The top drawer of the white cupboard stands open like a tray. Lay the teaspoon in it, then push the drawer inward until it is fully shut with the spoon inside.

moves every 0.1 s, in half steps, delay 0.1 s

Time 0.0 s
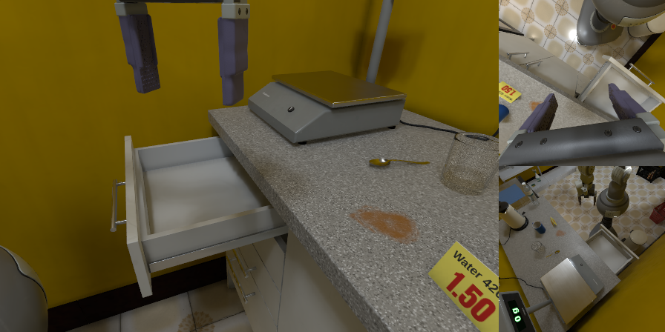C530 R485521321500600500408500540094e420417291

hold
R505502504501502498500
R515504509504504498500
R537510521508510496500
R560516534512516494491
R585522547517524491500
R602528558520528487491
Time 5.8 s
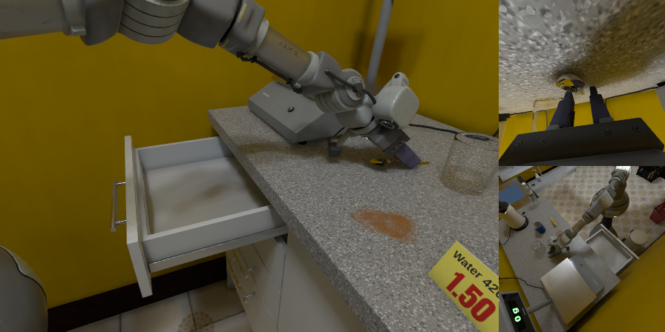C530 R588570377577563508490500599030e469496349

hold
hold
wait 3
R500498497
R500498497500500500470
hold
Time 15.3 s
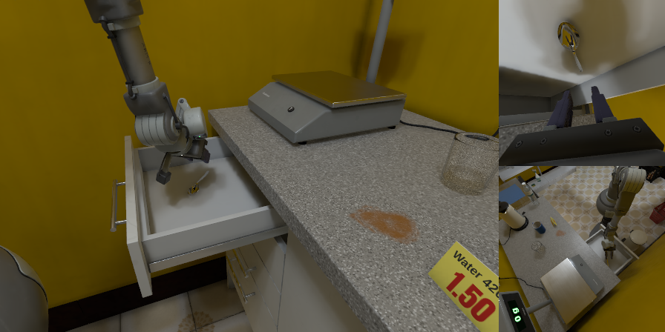C530 R468588417519567572403500526036e441469360

R428406495502518501494
R400436496502524501488
R377468499501528498500
R368486502501530498493
R366496500501532498500
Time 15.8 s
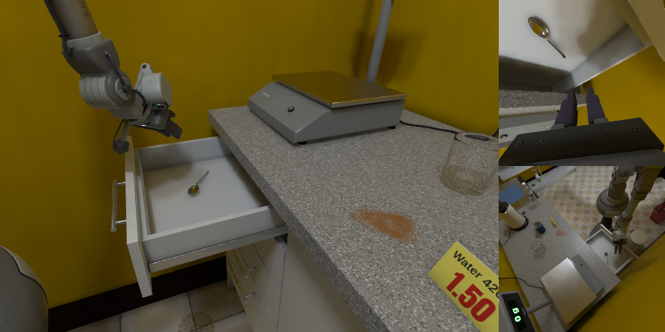C530 R451572416530566569408500540014e422452355

R363498501501532498495
R362500500501532498500
R362502500502532497492
R367512499502532497500
R377528499501532498500
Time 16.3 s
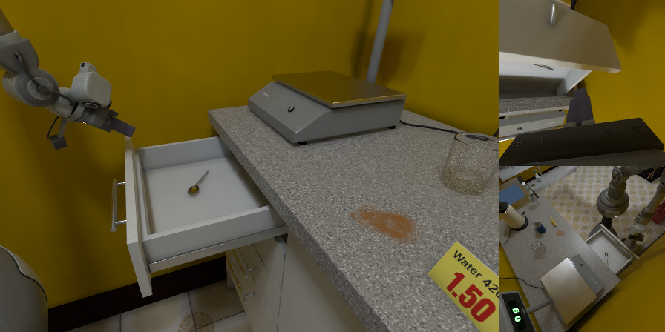C530 R423571416545565561420500560000e390452356

R406560498500530500500
R437592497500528500500
R469618494500524500500
R489630494500522500500
R502628497500520500500e478622541
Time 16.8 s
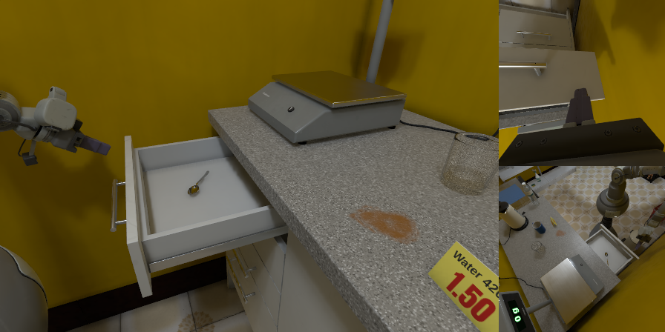C530 R406588415557564551434500575000e368467358

R510618500500516500500
R525588507502512501500
R540556513
R551526519502504501500
R555510520
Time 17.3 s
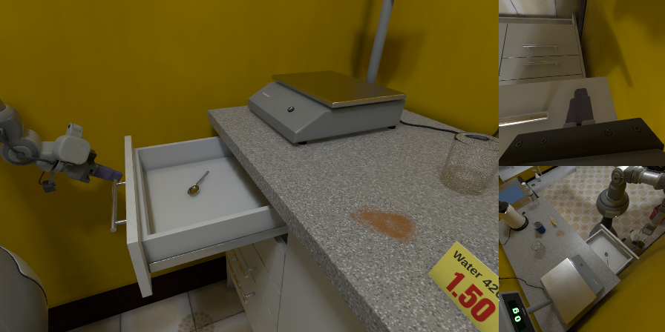C530 R411608417562564545442500581000e367489365

R565502524500504500500
R580498531500506500500
R601498540501510498500
R611498545501512498500
R614498545501512498500
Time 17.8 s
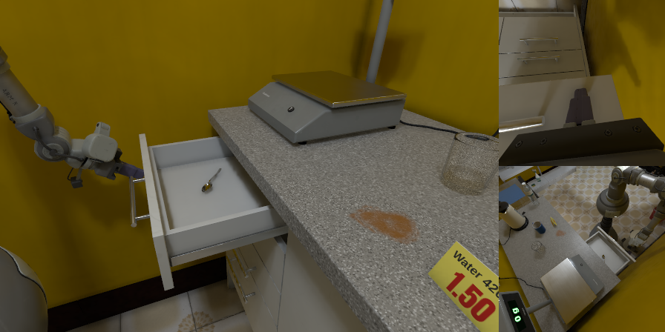C530 R426609423564564542445499584000e375492369

R614498545501512498500
R614498545500512497500
R613498544500512497500
R613498544501512498500
R613498544502512497500
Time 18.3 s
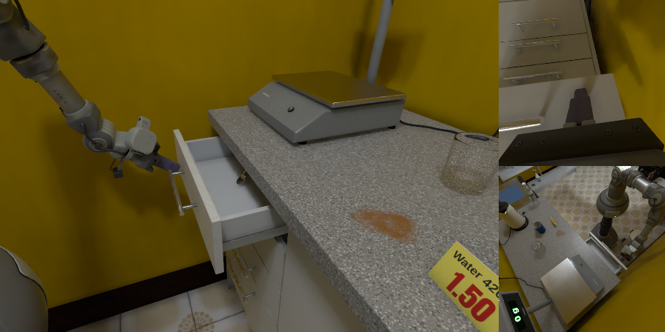C530 R450609432568563536453500588000e391496374

R613498544502512497500
R611498545502510497500
R607498542501510498500
R595498538501508498500
R574498529501508498500
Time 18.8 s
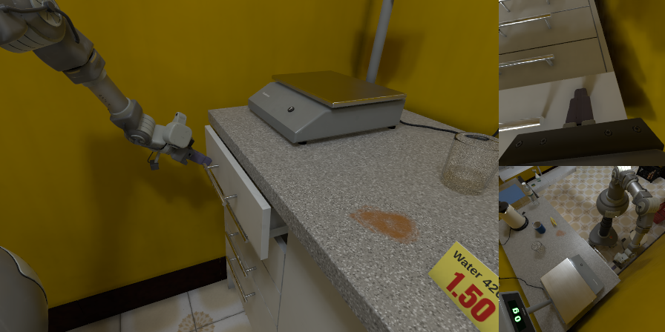C530 R473609441572562531460500592000e409504376

R550498521
R527498511
hold
hold
hold
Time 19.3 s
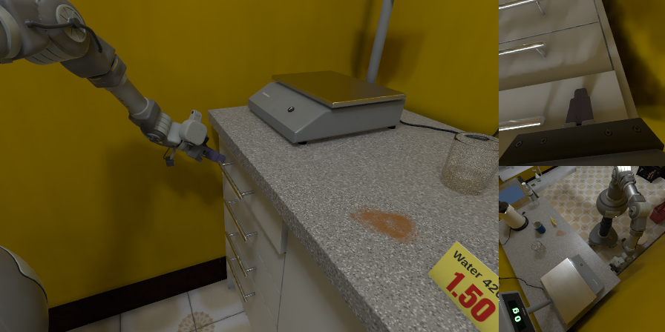C530 R482608445573562529463500593000e418509375

hold
hold
R497500500
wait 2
R502498501
R506498502
R510498503
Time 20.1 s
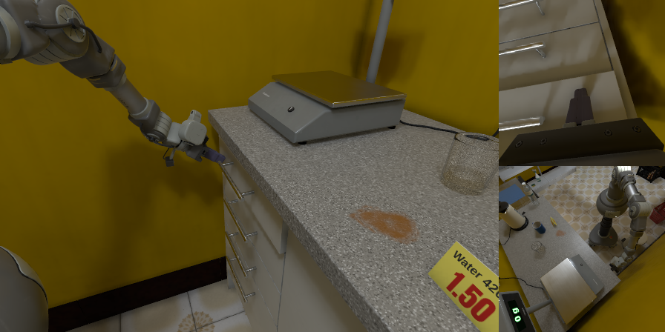C530 R481608445573562529463500593000e418509375

R514500505
R514500505
R512500504
R510500503
R510498503
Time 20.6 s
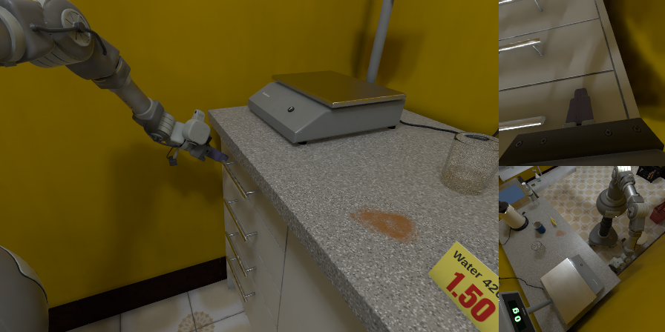C530 R484608446573562529463500593000e420510375

R510498503
R509498502
R512498504
R514498505
R517498508
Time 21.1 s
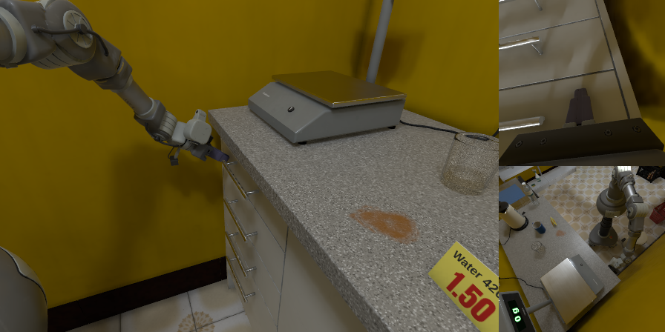C530 R484608446573562529463500593000e421511375

R502500501500500500500
hold
hold
hold
hold
R504500501
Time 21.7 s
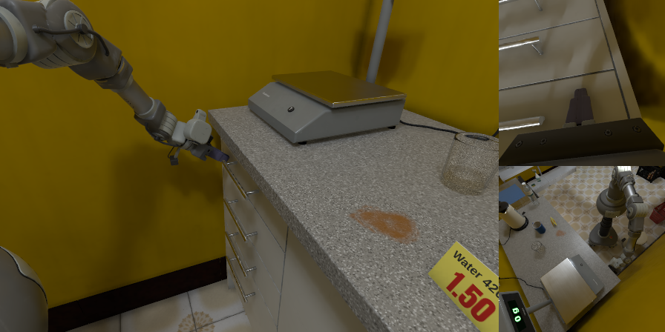C530 R484608446573562529463500593000e421511375

R503500500
R497498498
R488496493
R465494486
R440490476501500498540
R416484468500500500540
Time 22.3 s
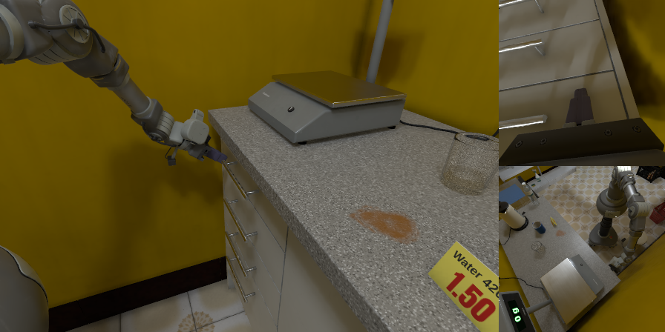C530 R481608445573562529463500593000e419509375

R401472462499500502540
R399466460498502503540
R406464461496502505540
R425470470496502505540
R449478478498500503540
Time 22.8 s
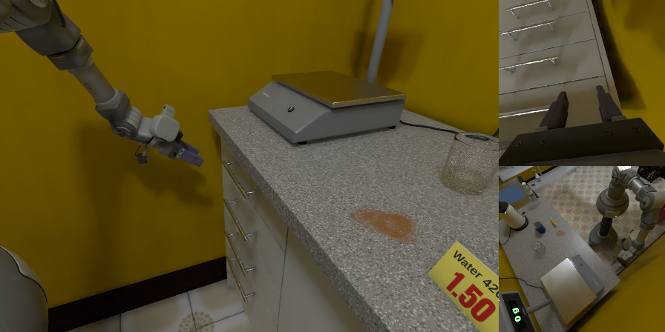C530 R462602437572563529463500593061e406496376

R470486487499500502522
hold
hold
hold
hold
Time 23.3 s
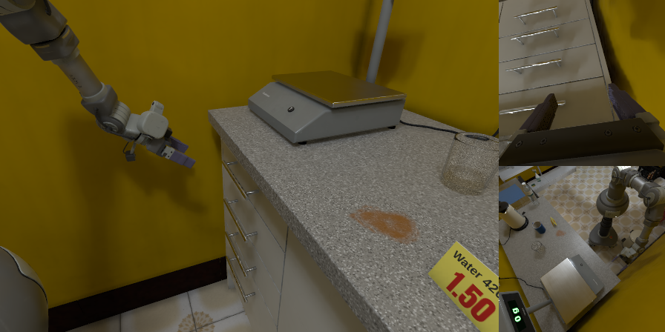C530 R457600435571564528463500593094e402491375

hold
hold
hold
hold
hold
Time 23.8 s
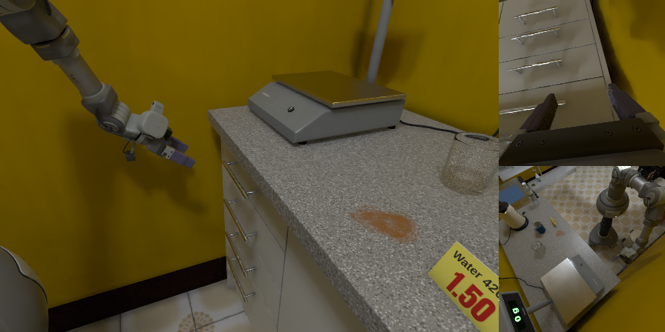C530 R457600435571564528463500593094e402491375

hold
hold
hold
hold
hold
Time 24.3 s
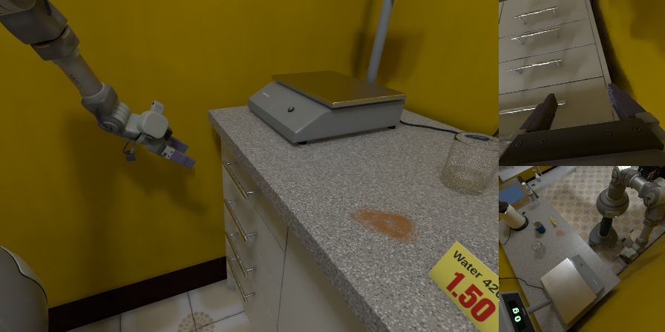C530 R457600435571564528463500593094e402491375

done
